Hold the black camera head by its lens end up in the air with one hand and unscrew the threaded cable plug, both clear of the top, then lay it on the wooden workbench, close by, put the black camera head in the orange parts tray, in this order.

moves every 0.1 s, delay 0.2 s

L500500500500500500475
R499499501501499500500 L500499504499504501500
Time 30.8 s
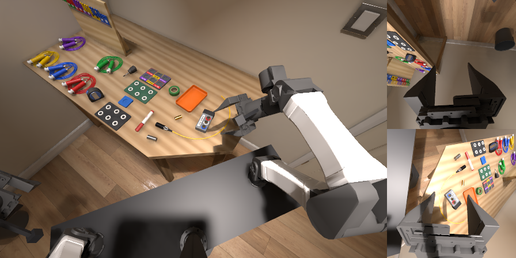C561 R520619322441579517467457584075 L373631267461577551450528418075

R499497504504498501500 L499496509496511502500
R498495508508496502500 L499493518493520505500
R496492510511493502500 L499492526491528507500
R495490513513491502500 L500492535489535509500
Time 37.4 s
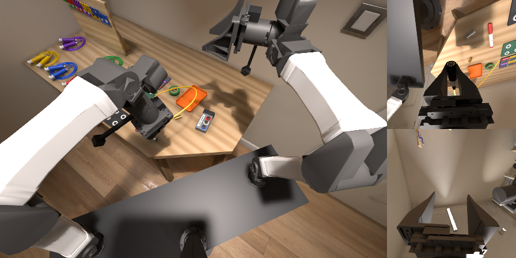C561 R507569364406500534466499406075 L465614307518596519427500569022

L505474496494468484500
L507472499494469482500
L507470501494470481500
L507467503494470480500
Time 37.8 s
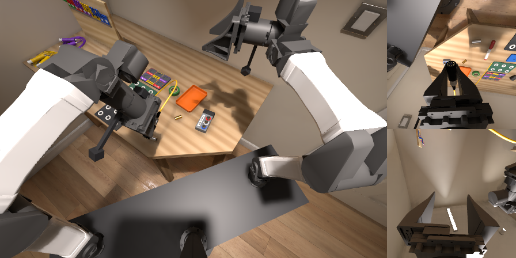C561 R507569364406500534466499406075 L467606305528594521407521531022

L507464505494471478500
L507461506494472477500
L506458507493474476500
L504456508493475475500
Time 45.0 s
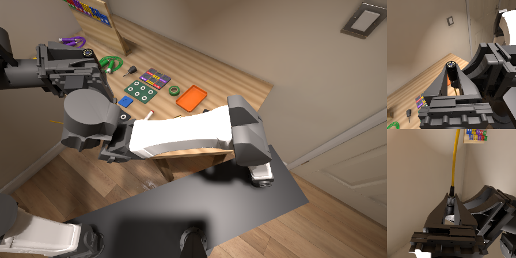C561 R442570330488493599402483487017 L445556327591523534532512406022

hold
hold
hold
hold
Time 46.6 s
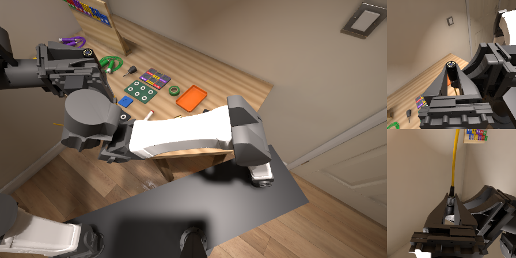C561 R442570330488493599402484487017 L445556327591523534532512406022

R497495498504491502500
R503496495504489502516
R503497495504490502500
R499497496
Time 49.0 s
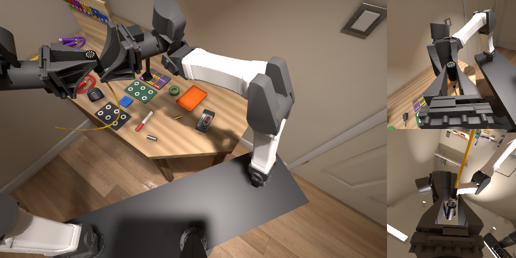C561 R438568326420488441557517420033 L446556326592522532530511405022

hold
R499502501500502500500
R499502502498507500494
R499502503497514501500
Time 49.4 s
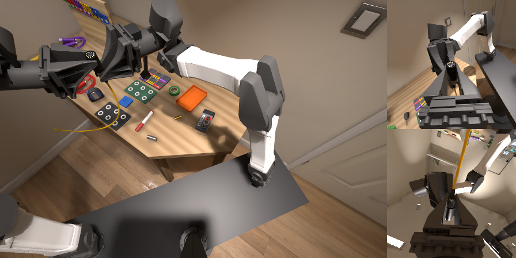C561 R438568325424490435563518424017 L446556326592523532530512405022

R500501504495525502500
R500501505492535502500
R501501506490545503500
R502501507489552504500
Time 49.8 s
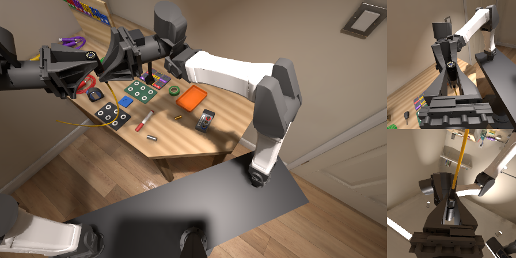C561 R438569326412486455543516411017 L446557326592523533531512406022

R504501506488557504500
R507500505488559505500
R508501504488559505500
R508501501489556505500
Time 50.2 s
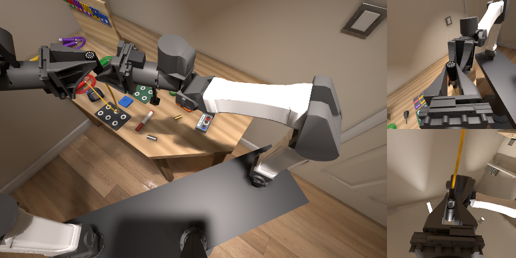C561 R439569328405480523476503403017 L446557326592523533531511406022

R507501497490549505500
R505501496491542505500
R503501496493532504500
R501502496495522503500
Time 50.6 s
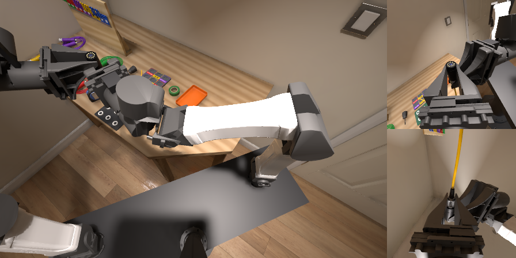C561 R442570330446484582418489444017 L446557326592523532531510405022

R500501497498512501500
hold
hold
R500499500500500501500
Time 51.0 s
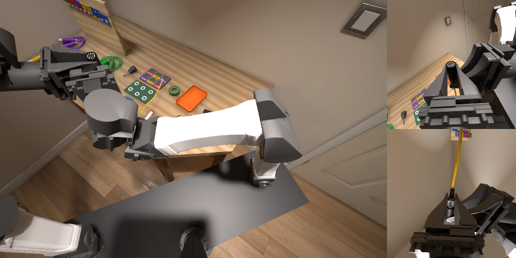C561 R443571329470488595406484468017 L446557326592523532531509405022

hold
hold
R500499500500500502516
hold
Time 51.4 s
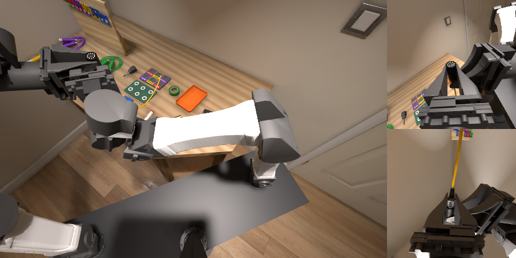C561 R443571329470488595406485468017 L446557326592523532531509405022

hold
R499499499
R499499500500498501500
R499498500502492500500
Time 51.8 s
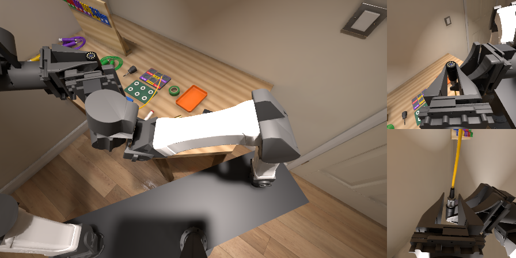C561 R443571329470488595406485469033 L446557326592523532531510405022

R497498500504482499500
R496498501505472498500
R495499501506462497500
R494500499508453496500
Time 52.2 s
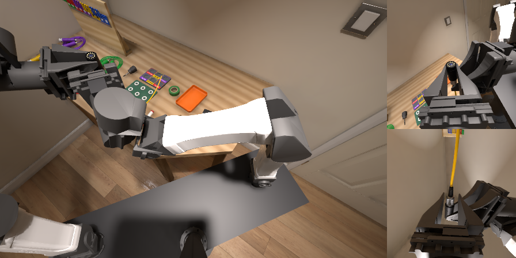C561 R442570329457484589412487455033 L446557326592523532531510405022

R493501497509447496500
R494501496510442495500
R495502494511441494500
R498502492511442494500
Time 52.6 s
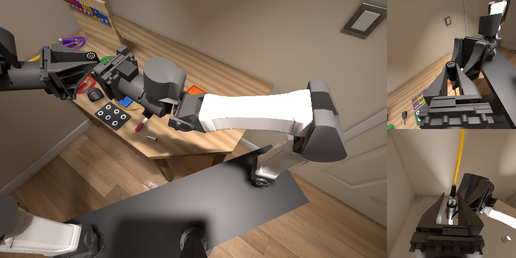C561 R440568329413478544455498411033 L446557326592523532531510405022

R499504493510445494500
R500504495508451494500
R501503497507459495500
R502503498506470496500
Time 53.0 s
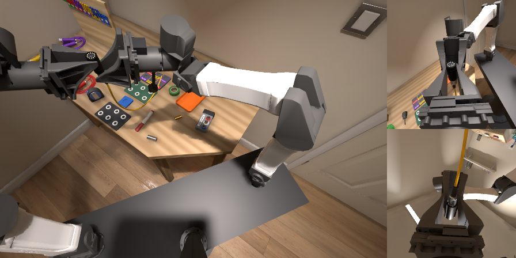C561 R438568327406482470528514405033 L446557326592523532531510405022

R501504499504480497480
hold
hold
hold
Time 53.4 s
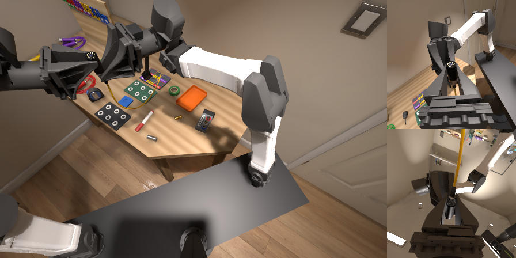C561 R439568325424489436562517423018 L446557326592524532531511405022

R499502502500502500500
R499502502499508500494
R499502503497517501500
R499501505494529502500
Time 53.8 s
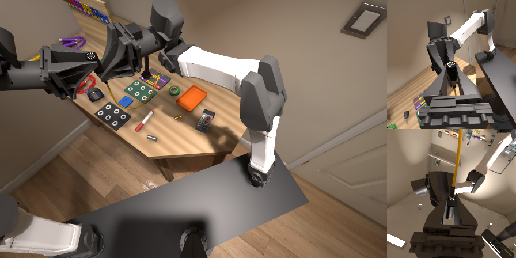C561 R439568325423489437561517423017 L446557326592524533531511406022

R500501505492539503500
R500502506491548503500
R502502507489554504500
R504502506488558505500
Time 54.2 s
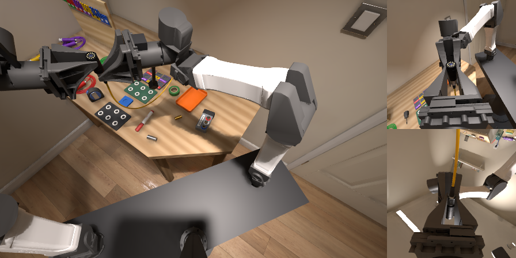C561 R439568327405483472526512404017 L446557326591524533531511406022

R506501505488559505500
R507502504488559505500
R508502501489555505500
R506503498491548504500
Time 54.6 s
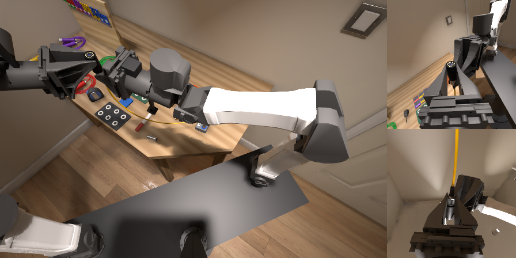C561 R440569329414481548452497412017 L445557327591524533532510406022

R505503497492540504500
R503504497494529502500
R501504497496519501500
R500504498498510500500
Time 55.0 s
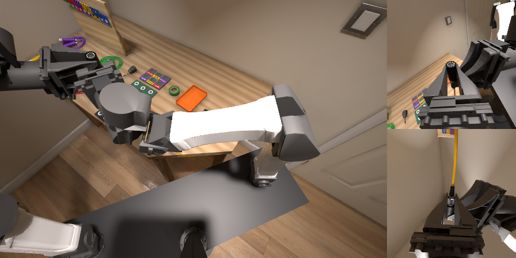C561 R443570329459485590411485457017 L446557326592524533531509405022

hold
hold
hold
hold
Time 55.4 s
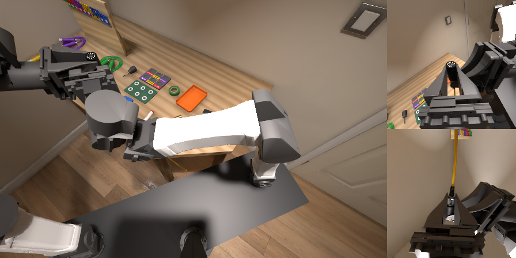C561 R443571328470487595407484468017 L446557326592524532531509405022

hold
hold
hold
hold
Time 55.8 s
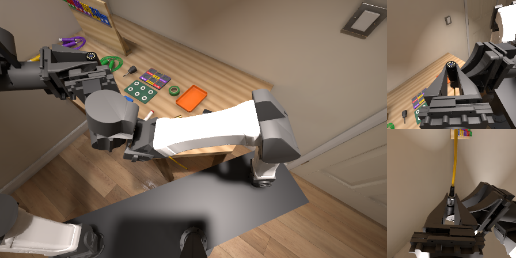C561 R443571328470487595407484468017 L446557326592524532531509405022

hold
hold
R500501501500501500516
hold
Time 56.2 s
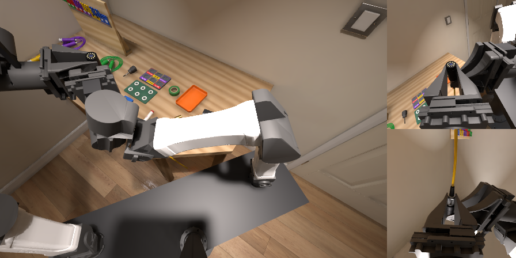C561 R443571328470487595407484468017 L446557326592524532531509405022

R500500500
hold
R500500500500500501500
R499500500501495500500
R498499501502488500500
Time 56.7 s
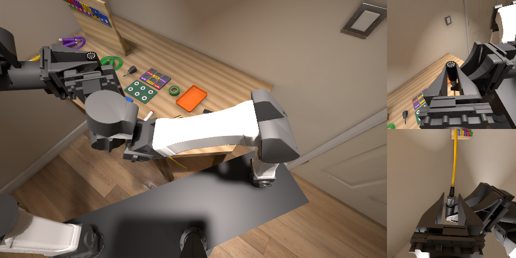C561 R443571329471487595406485469033 L446557326592524532531510405022

R497498501504477499500
R496499502506467498500
R495499500508457497500
R493500498509449496500
